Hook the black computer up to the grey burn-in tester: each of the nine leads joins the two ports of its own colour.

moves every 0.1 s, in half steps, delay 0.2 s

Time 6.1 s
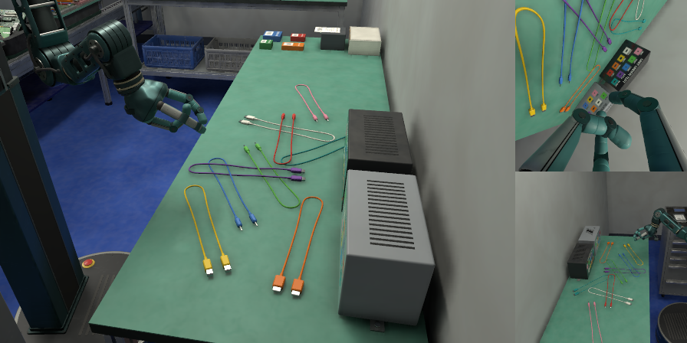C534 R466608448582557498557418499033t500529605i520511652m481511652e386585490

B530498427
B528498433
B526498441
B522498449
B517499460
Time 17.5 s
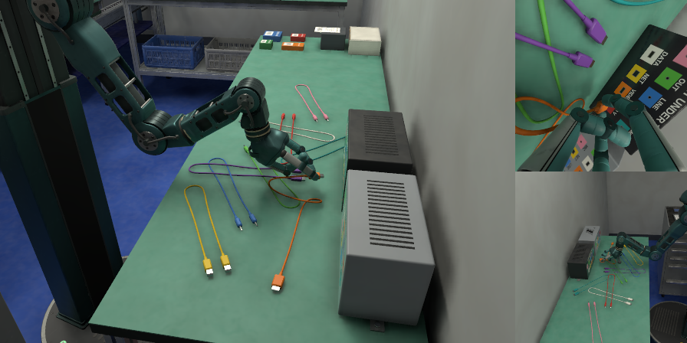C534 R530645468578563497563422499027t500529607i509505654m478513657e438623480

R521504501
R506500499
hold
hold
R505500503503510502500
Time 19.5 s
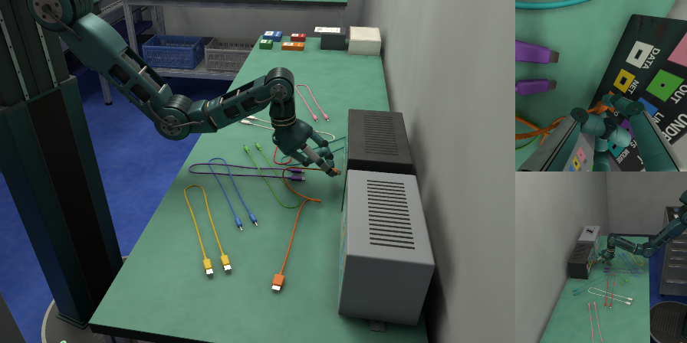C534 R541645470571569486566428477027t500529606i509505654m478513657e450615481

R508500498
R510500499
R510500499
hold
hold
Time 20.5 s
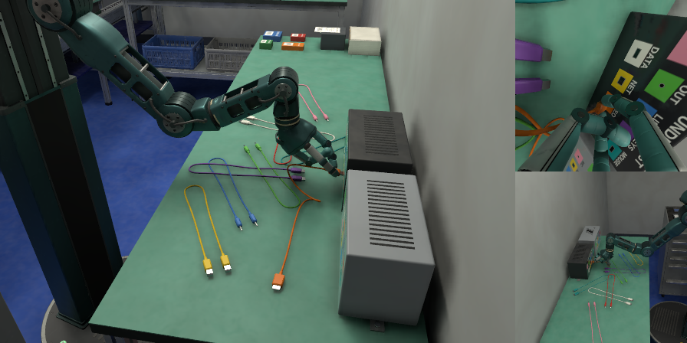C534 R541645470570570486566429477027t500529606i509505654m477513657e451614481

R487498501
hold
hold
hold
hold
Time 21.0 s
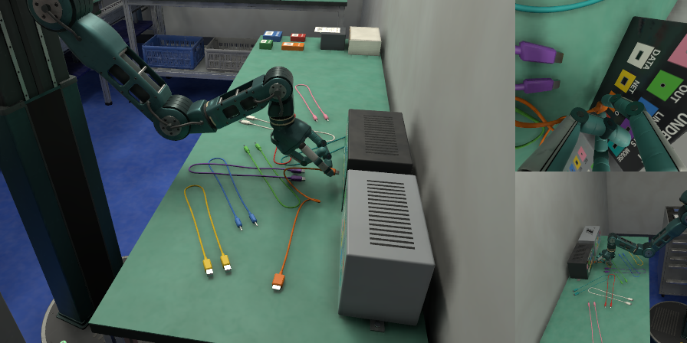C534 R539645471570570486566429477027t500529607i509505654m477513657e449615482

R506502502496504500500
R511502502493506500500
R512500500
R511498497
R508498495500502500500
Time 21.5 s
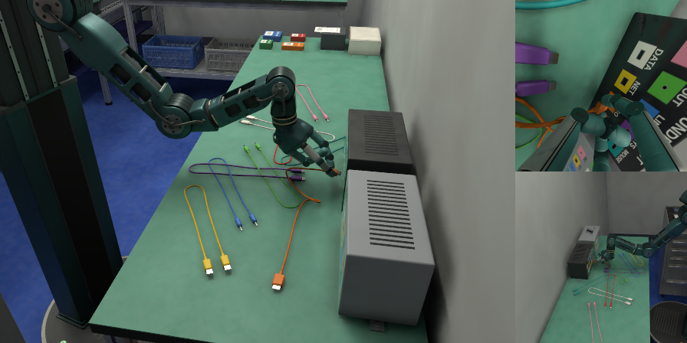C534 R541645471570569482565428477027t500529606i509505654m477513657e450614483

R507498497
R505500503
R504502505
R505504503
R506506502
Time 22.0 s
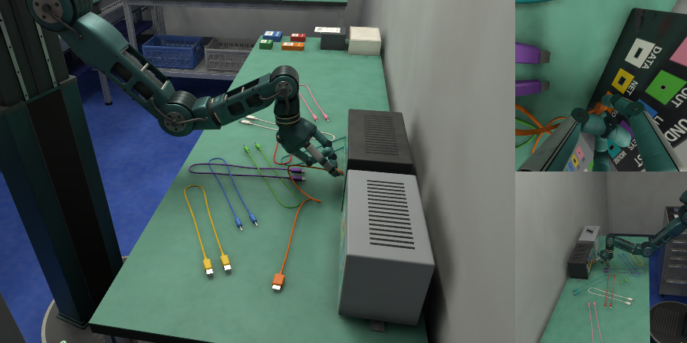C534 R542645470570569481565428476027t500529606i508505654m477513657e451613483

R506504499
R507502497
R509502496
R511500497
R510500499
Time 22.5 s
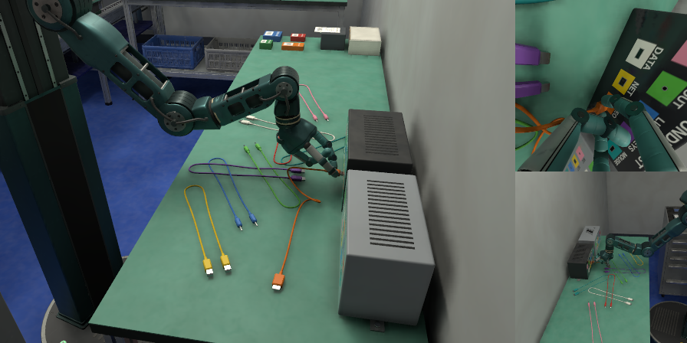C534 R542645470570569481565428476026t500529607i508505654m477513657e452613483

R510502499
hold
hold
R502502501
R493502500
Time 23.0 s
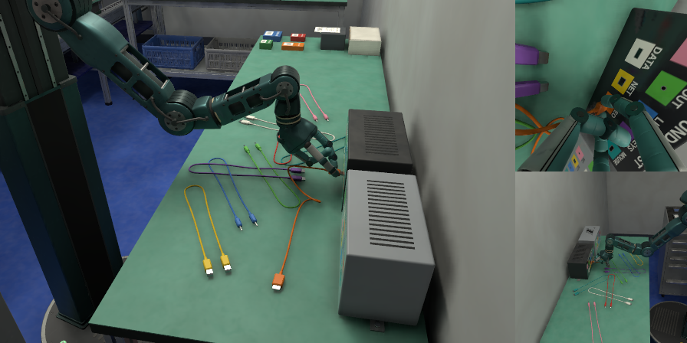C534 R542645470570569481565428476026t500529606i508505654m477513657e452613483

R486504503
R482502503
R486498503
hold
hold
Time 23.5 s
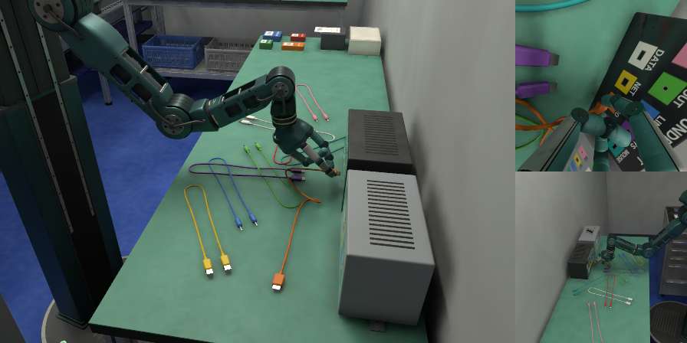C534 R540645471570569481565428477027t500529606i508505654m477513657e449615483

hold
hold
hold
R506500499500508500500
R512500500501514498500
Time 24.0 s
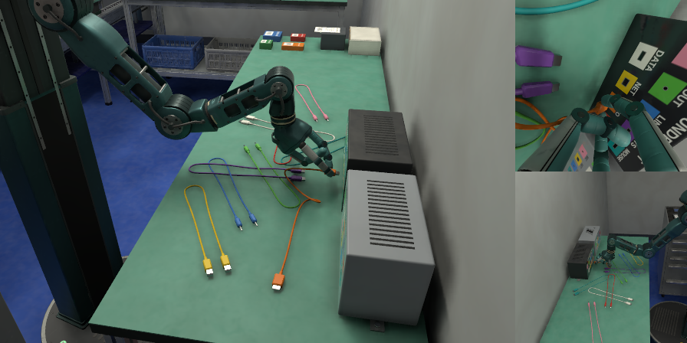C534 R539645471570569481565428477027t500529606i508505654m477513657e449615483

R513498501501510498500
R512498500
R509498501
R506498499
R502500497
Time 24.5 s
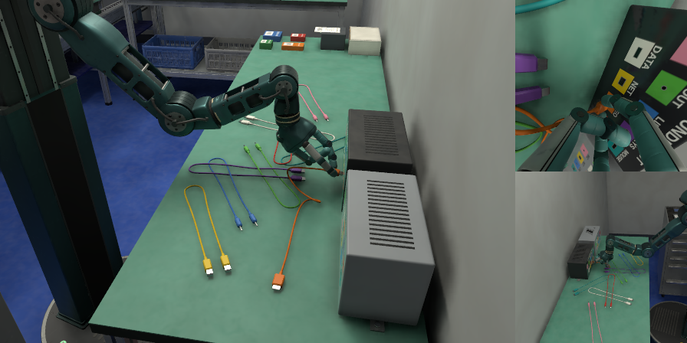C534 R542645471569569477563428472026t500529607i508505654m477513657e451613484

R502500494
R503504495
R505506496
R506504499
R509502501
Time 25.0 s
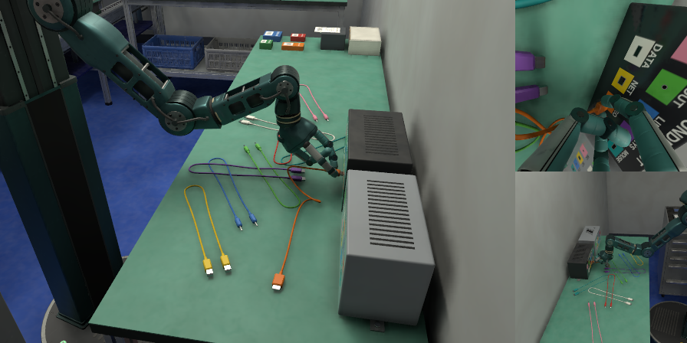C534 R542645470569569477563428472026t500529606i508504653m477513657e451613483

R509500501
R510498499
hold
hold
hold
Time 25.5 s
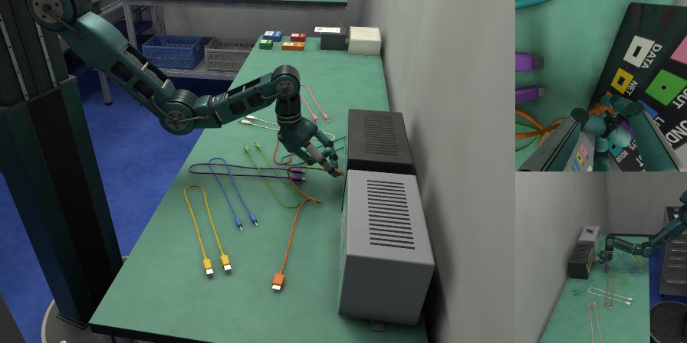C534 R543645471569569477563428472026t500529606i507504653m477513657e452613484

hold
R500502500
R493502500
R486502503
R482500503
R486498503
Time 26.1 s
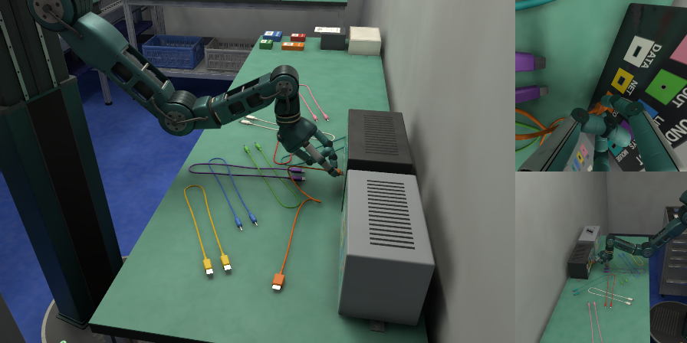C534 R542645471569569477563427472026t500529607i508504654m477513657e451614484

hold
hold
hold
hold
R486492503500500493500
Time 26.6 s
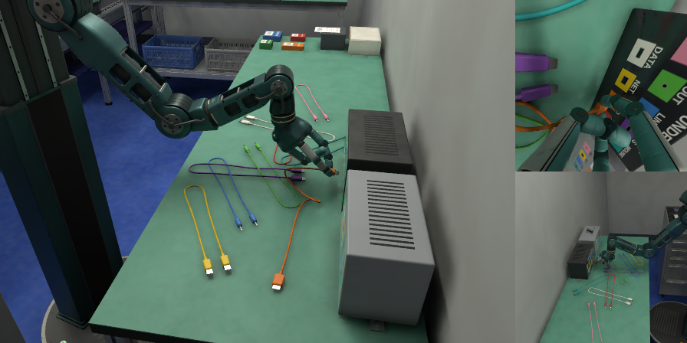C534 R540645471569569477563428472026t500529606i508504654m477513657e449615484

R472484511500500486500
R464482531496490483500
R463482555496476483500
R473488568495458490500
R488496575492440495500
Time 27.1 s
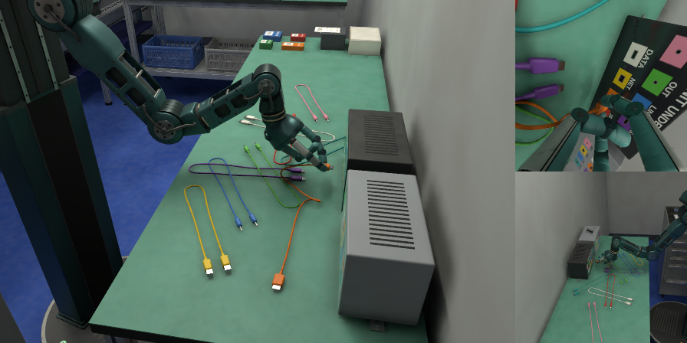C534 R535642474575563479558422475026t500529606i508504654m477513657e442621485

R497502576490432496500
R498504574492432497500
R497506572492432497500
R499506573492432497500
R504512576492432502500
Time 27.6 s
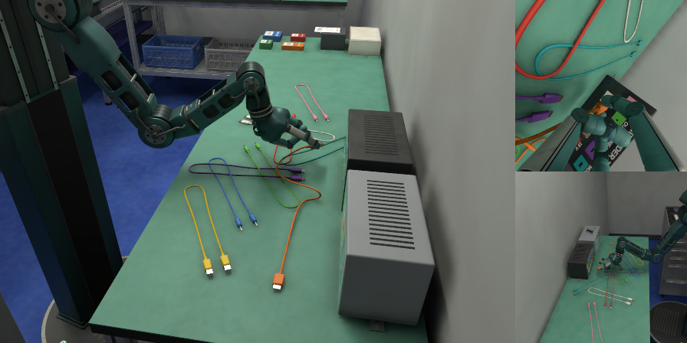C534 R531641498579557522555418516026t500529606i508504654m477513657e437624488

R506522577493436507500
R503540563494456513500
R502552546496476514500
R500550526498490511500
R499538509
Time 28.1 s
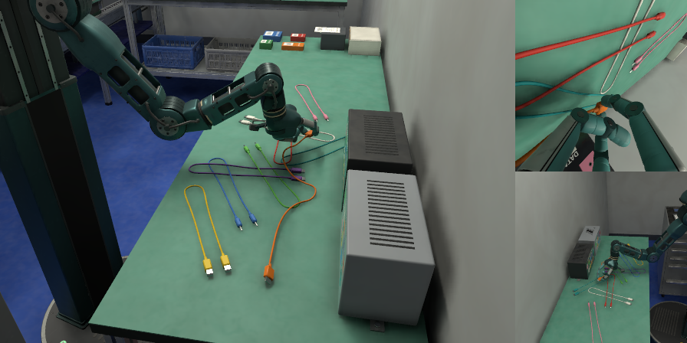C534 R531649518554564555543423547026t500529607i508504654m477513657e445618491

R499520502
R500508500
hold
R500502500
Ri509505500m500500497
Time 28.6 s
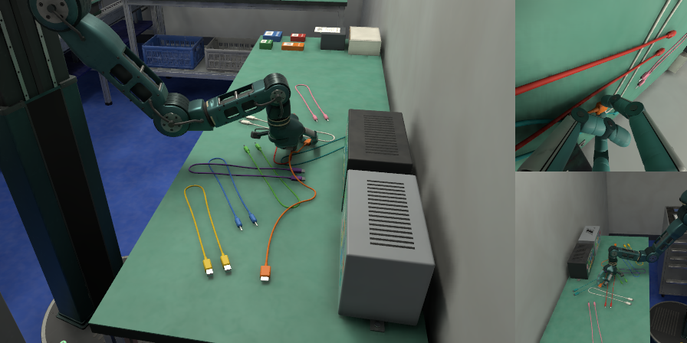C534 R531655520551565556544424548026t500529606i508504654m477513657e445618492

Ri510506499m495503497
Ri510506499m492505497
Ri511506499m497502496
Ri506503500m504497497
Ri502501500m507496499
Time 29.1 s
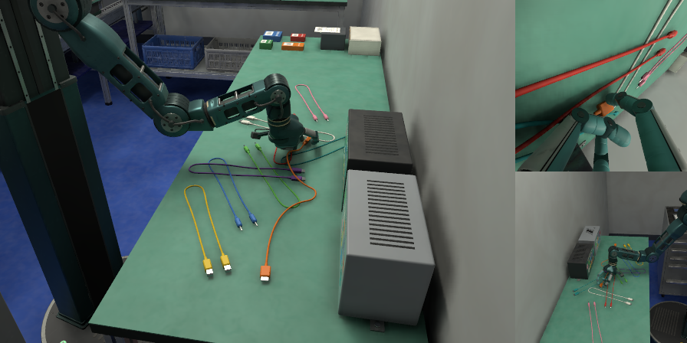C534 R531656520551566556545425548037t500529606i517510653m472516654e445618492

hold
Rm503498501
hold
hold
hold
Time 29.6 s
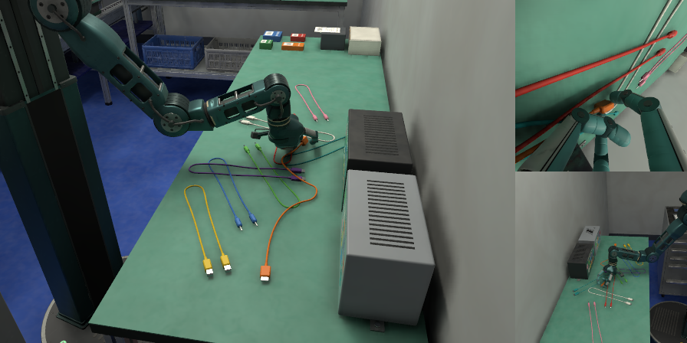C534 R531656520551566556545425548035t500529606i521512652m479512653e445618492

hold
R500498500
R500488500e500488500
R500472500e500472500
R500458500e500460500
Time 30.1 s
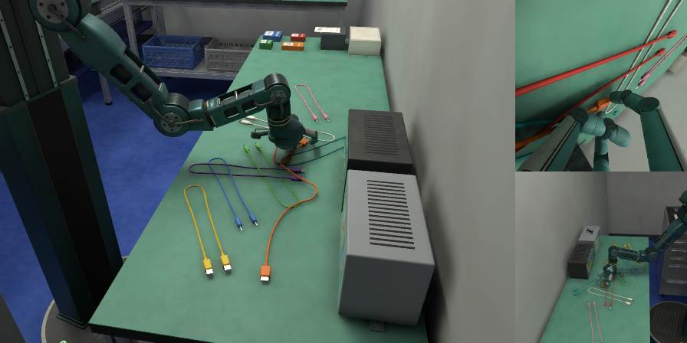C534 R531655520551566556545425548035t500529606i520512652m479512653e445617492

R498450499e503456499
R500450500e503456499
R500456500e500458500
R500460500e500458500
R500462500e500458500
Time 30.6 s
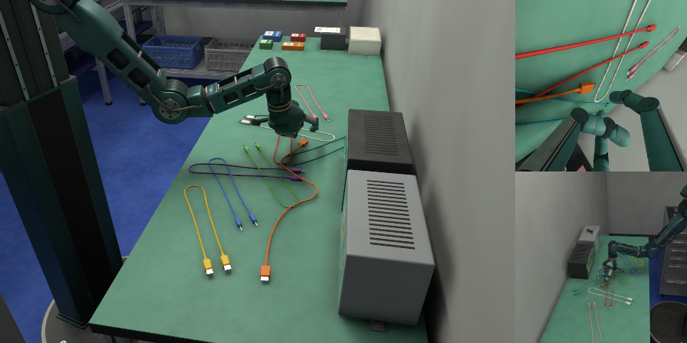C534 R531643520551566556545425548035t500529606i520512652m479512653e446606492

R500472500e498460499
R500486500
hold
hold
hold
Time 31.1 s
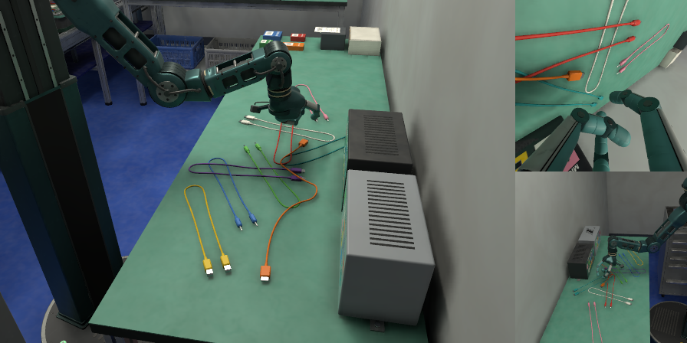C534 R531636520551566556545425548035t500529606i520512652m479512653e445598492

hold
R488498481500502500500
R476500459500508500500
R465500440500524500500
R456500427501544498500
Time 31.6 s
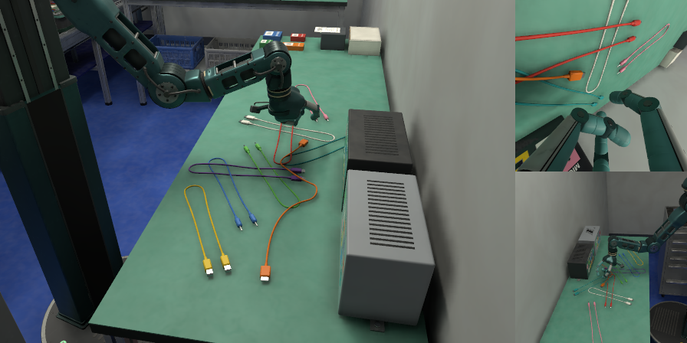C534 R529636517551566555545425548034t500529607i520512652m479512653e443601490

R448500418500562496500
R444500413500572496500
R446500414503576495500
R448502413502578497500
R452502415501578498500
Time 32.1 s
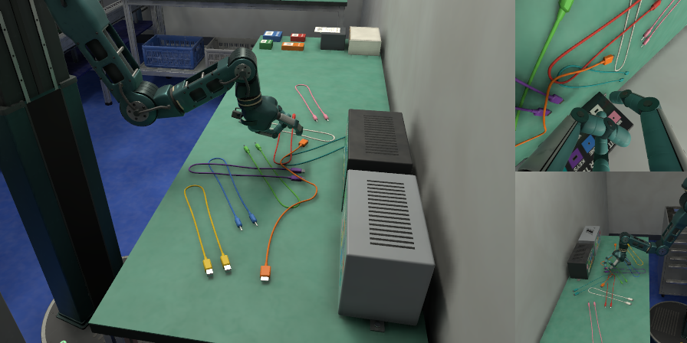C534 R517636495574564522561423519035t500529606i520512652m479512653e422611487

R454502415501578498500
R454504415503578499500
R456504413503578499500
R458506412502578501500
R459510411502578501500
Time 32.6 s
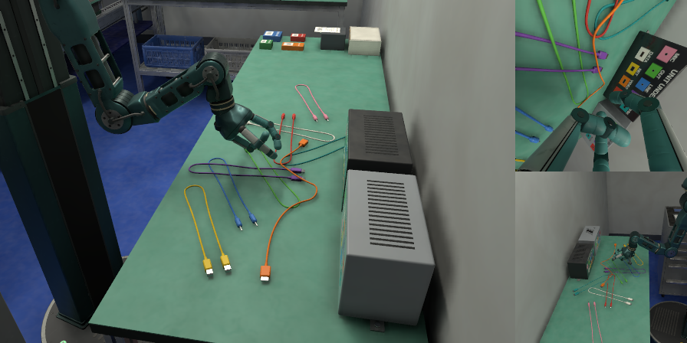C534 R503636469571562467556422472035t500529606i520512652m479512653e412614487

R458514405501578498500
R458520405501572498500
R462528417502552504500
R469534433503530507500
R481536459501514506500
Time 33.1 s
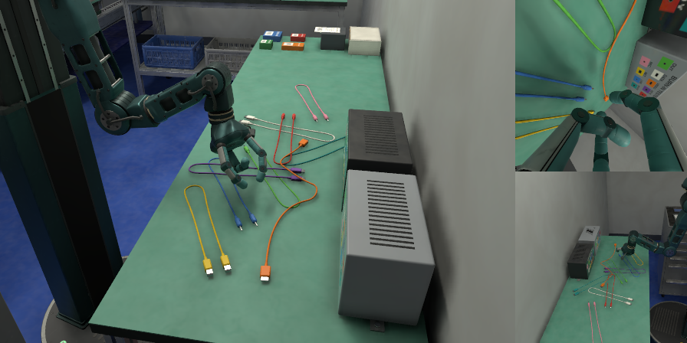C534 R491640443534563430524423441034t500529606i520512652m479512653e415613484

R490532482502504504500
R496518495
R498506499500500500500
hold
hold
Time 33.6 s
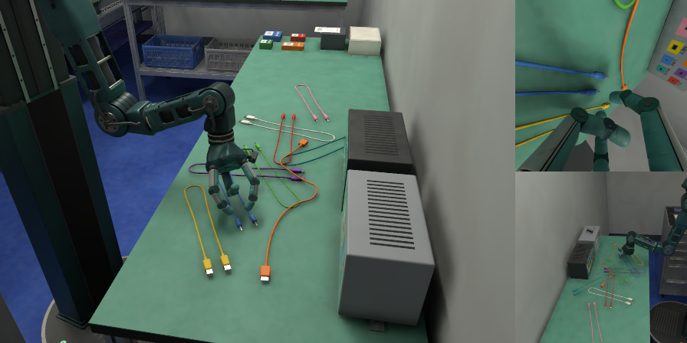C534 R486648435525566429521425438034t500529606i520512652m479512653e414613482

Ri498499500m502499500
hold
hold
hold
hold
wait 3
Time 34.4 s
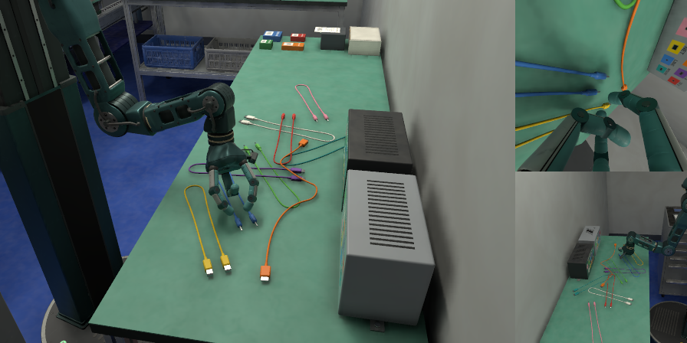C534 R486648435525566429521425438032t500529607i519511652m481511653e414613482

hold
R500514504500508500500
R500528507500514500500
R501530506499510502500
R501528503
R499522502
R497514501
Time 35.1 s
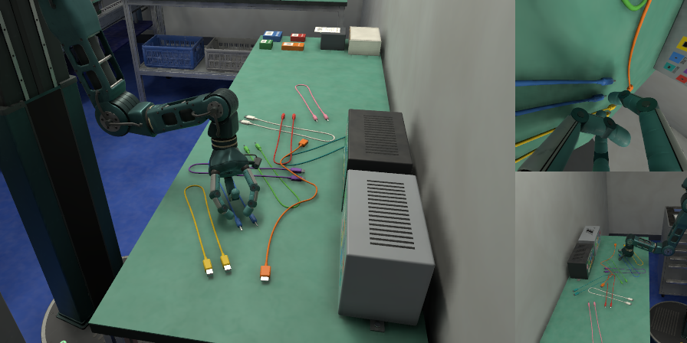C534 R486653436519565427517424437032t500529607i519511652m481511653e415613483

hold
hold
hold
hold
Ri488493498m513493498
hold
